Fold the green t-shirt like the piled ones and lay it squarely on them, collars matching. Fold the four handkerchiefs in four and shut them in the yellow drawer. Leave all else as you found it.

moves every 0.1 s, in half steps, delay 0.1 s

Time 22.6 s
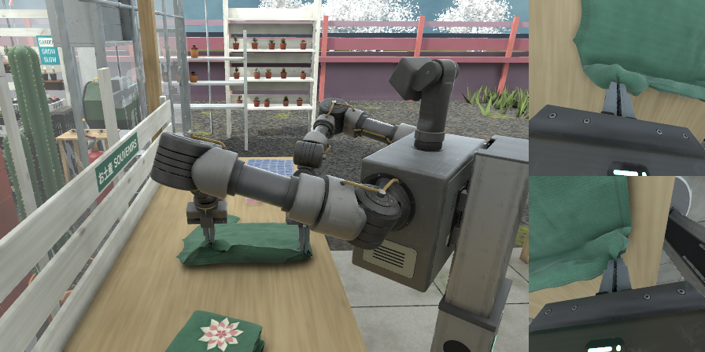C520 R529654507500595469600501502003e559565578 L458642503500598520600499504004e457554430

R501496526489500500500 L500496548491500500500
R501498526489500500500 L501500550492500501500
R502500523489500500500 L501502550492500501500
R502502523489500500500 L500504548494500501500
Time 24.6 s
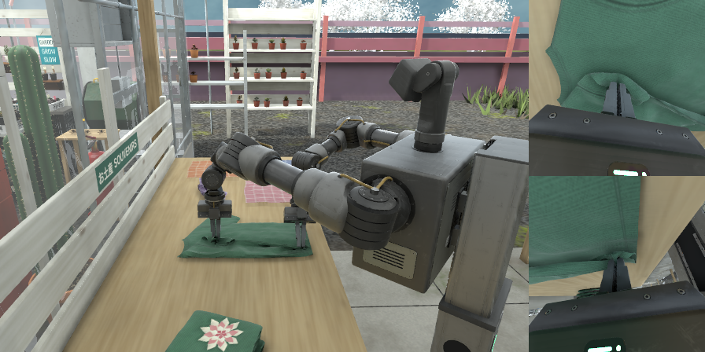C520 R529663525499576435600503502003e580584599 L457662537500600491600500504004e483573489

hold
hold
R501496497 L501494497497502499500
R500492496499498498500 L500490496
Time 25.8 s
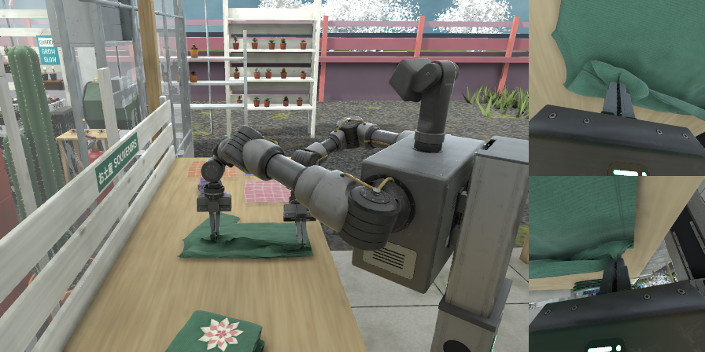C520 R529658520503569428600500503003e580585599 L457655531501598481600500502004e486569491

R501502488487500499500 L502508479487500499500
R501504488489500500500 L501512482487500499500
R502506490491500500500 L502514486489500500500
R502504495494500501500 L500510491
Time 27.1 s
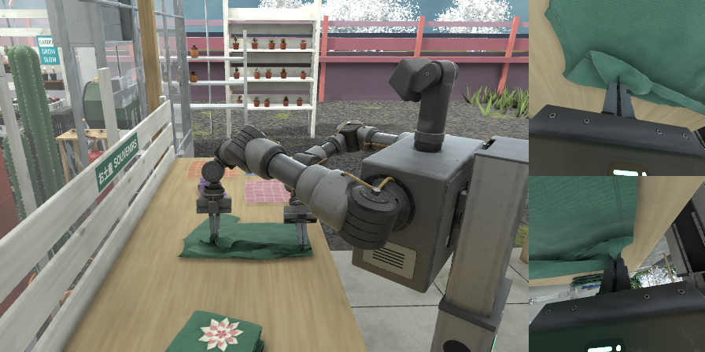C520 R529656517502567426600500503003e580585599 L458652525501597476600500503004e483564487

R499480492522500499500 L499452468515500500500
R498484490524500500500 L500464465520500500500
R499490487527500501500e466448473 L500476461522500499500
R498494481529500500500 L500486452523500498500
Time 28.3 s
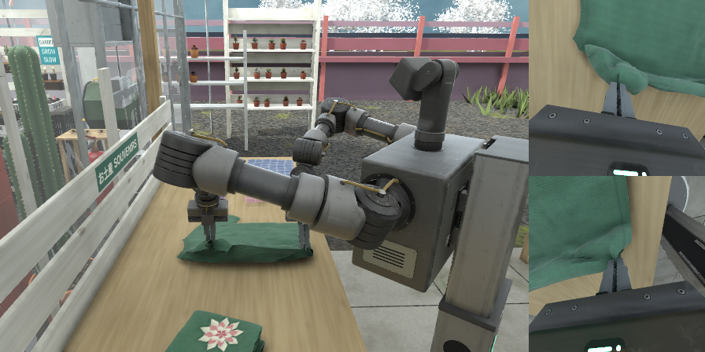C520 R529653505502596471600499503003e556563574 L458643498499598521600500503004e456557423

R501520478520500500500 L503534457517500499500
R502522479520500500500 L502538460518500501500
R501524482520500500500 L502542464518500501500e500538428
R500526485516500502500 L501546469515500500500
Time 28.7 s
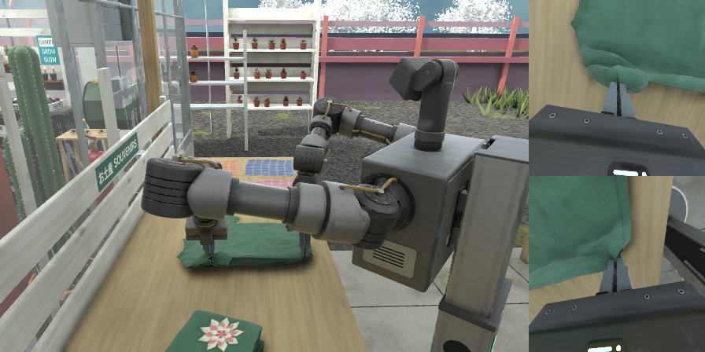C520 R529658501501599484600500503003e549562561 L458651489499594533600500503004e455566407

R501526487512500501500 L501546473511500500500
R501518493503500501500 L500534485
R502508499496500500500 L500516500498500501500
R500496511485500500500 L500490520489500500500
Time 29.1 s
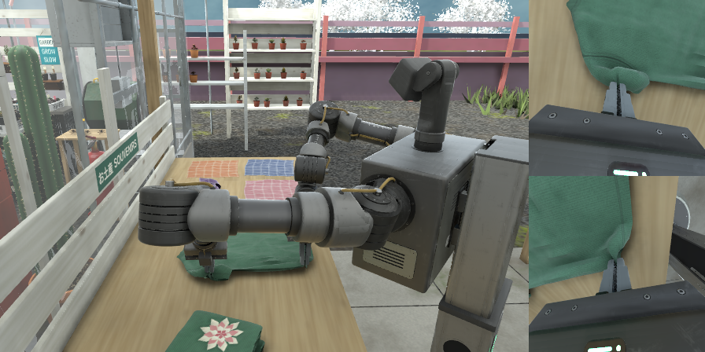C520 R529662498500600491600500503003e546564557 L458659484499592539600500503004e455571401

R500488520478500499500 L501472537483500501500
R501486528473500499500 L501468546480500500500
R501488526473500499500 L500476548478500499500
R500492524473500499500e545518572 L499484547476500500500
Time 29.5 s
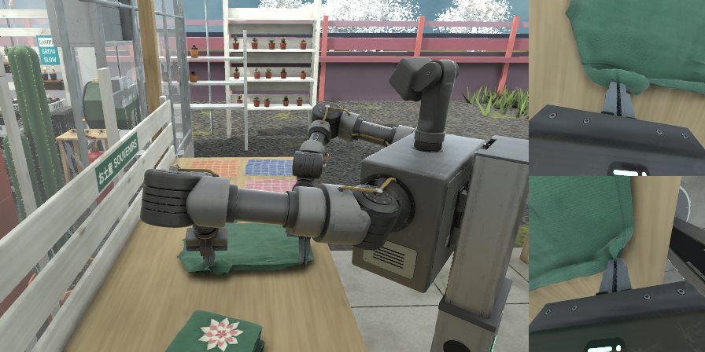C520 R529660503501597475600500503003e554568572 L458654491499596528600500503004e455564418

R501494522474500501500 L500490544474500501500
R501498522474500501500 L498492545471500500500
R501498522473500499500 L500494548471500500500
R500496524473500499500 L500496548471500500500
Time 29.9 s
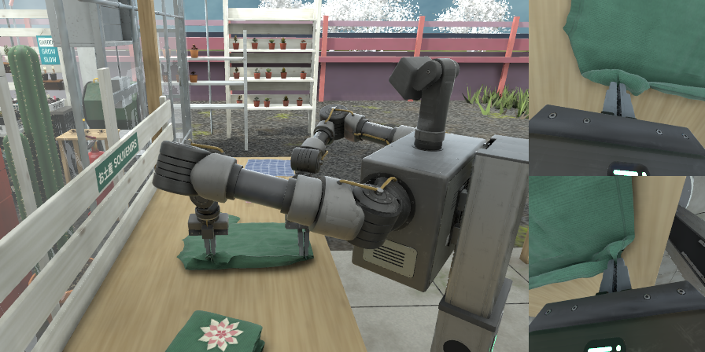C520 R529659507501591458600500503003e563573584 L458652501500600509600500503004e458559441

R502496523473500499500 L499500547474500501500
R502500523473500499500 L500504548474500501500
R500504524473500499500 L501508550476502500500
R501510526473500499500 L500514548476502500500
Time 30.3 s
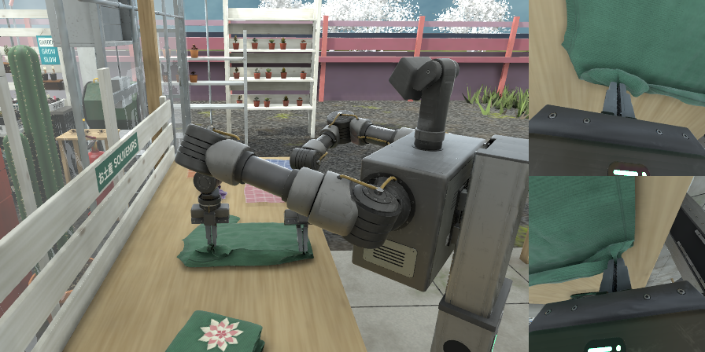C520 R529659512502581441600499503003e572580593 L458652511501600490600500503004e467560465

R502512523471500500500 L498520545478500501500
R502514523474500501500 L499528542480500500500
R501516522476502500500 L497532538481500502500
R501514517480502500500 L498530529486500502500
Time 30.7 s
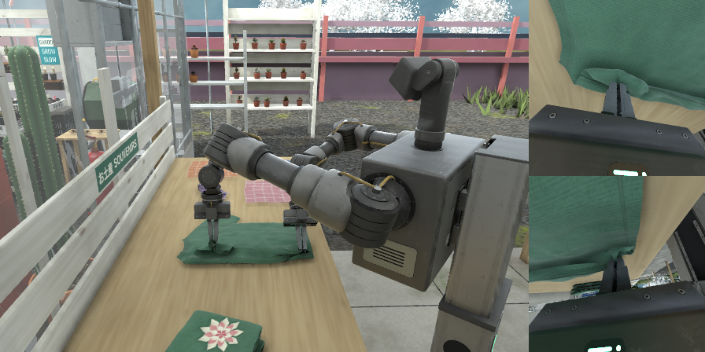C520 R529661517502568427600500503003e580589598 L458657520502597475600499503004e482569487

R502512510487500499500 L499524522490500502500e562548560
R502506504493500499500 L499512512
hold
hold
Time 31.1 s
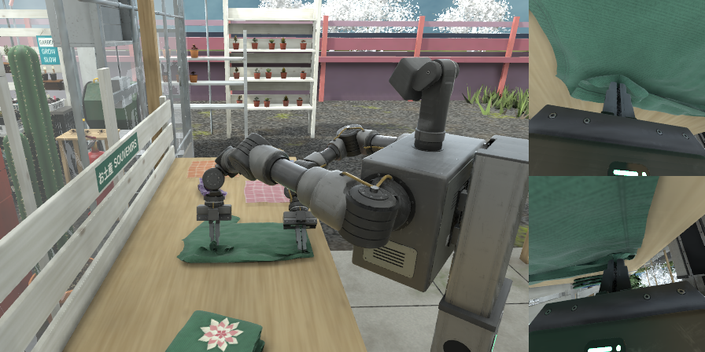C520 R529663519502561421600500503003e582593599 L458661524501595469600500503004e491575495

R500502500
hold
hold
L500500500
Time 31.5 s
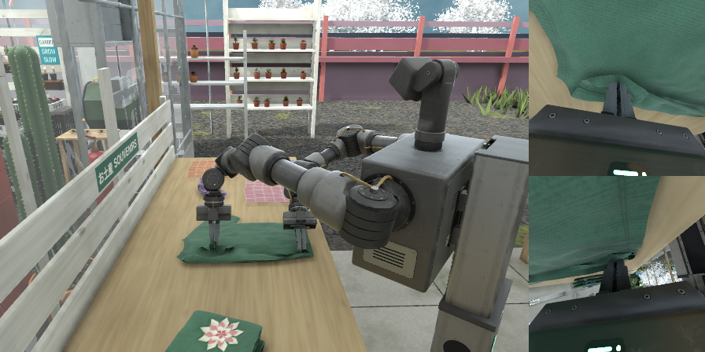C520 R529663519502561421600500503003e582593599 L457661524501595469600500503004e490575495

hold
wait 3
R500502500503498501500 L501500506502500499500
R501500502 L499500513504500498500
L498500521506500499500e513520510
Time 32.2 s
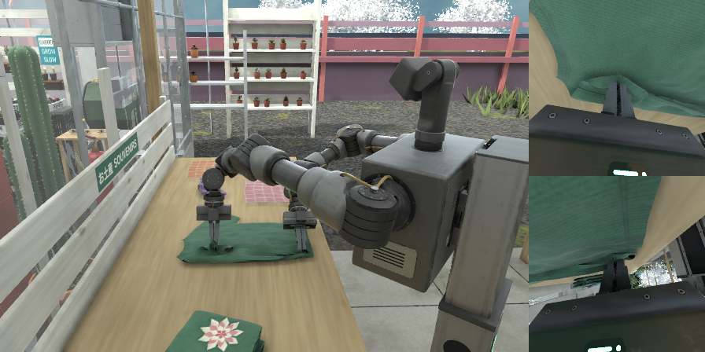C520 R529663519503561421600500503003e581592599 L457661525501595470600500503004e491576496

R501498502 L499500522e525534517
L500500515503500501500e520528515
R500500500502500499523 L501502506502500499523e509516505
R500498500
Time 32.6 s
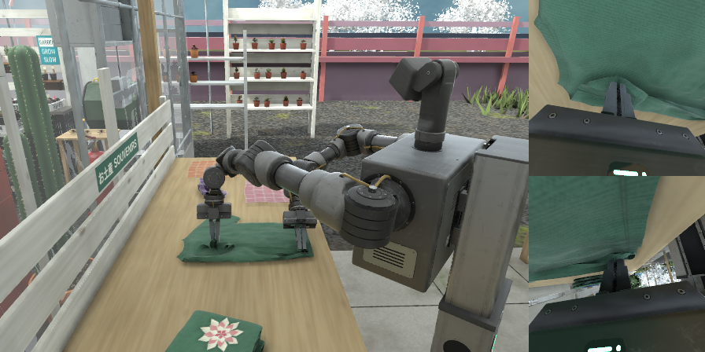C520 R529663520503562422600500503003e581592599 L457661529501596473600499503004e494581498

L499500498500500500500
hold
hold
hold
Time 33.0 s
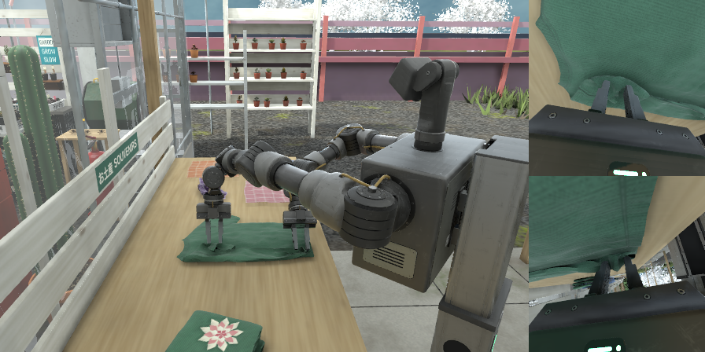C520 R529663520503562422600500503026e581592599 L457661528501596473600499503027e494581498

hold
hold
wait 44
R501492506505500502500 L500484500504500500500e472468482
R500480515512500501504e501462502 L499466498512500501504e443436451
